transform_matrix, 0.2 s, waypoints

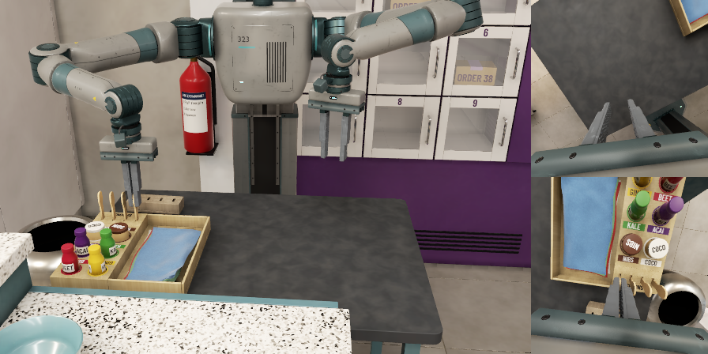R 585 -315 95, 0 0 -100, -7 -100 0, 3. L 529 185 199, 1 -1 -100, -43 -90 0, 38. Base. Camera 1843 41 731, -91 -2 -41, -2 100 -1
right matrix: 0.997 -0.075 -0.004 0.585 -0.075 -0.997 -0.002 -0.315 -0.004 0.002 -1.000 0.095; gripper: 0.003
left matrix: 0.905 -0.425 0.008 0.529 -0.425 -0.905 -0.006 0.185 0.010 0.002 -1.000 0.199; gripper: 0.038
base: 0.000 0.000 0.000

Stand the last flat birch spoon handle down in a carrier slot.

right matrix: 0.997 -0.075 -0.005 0.585 -0.075 -0.997 -0.001 -0.315 -0.005 0.002 -1.000 0.095; gripper: 0.005
left matrix: 0.910 -0.415 0.002 0.529 -0.415 -0.910 -0.010 0.186 0.006 0.008 -1.000 0.199
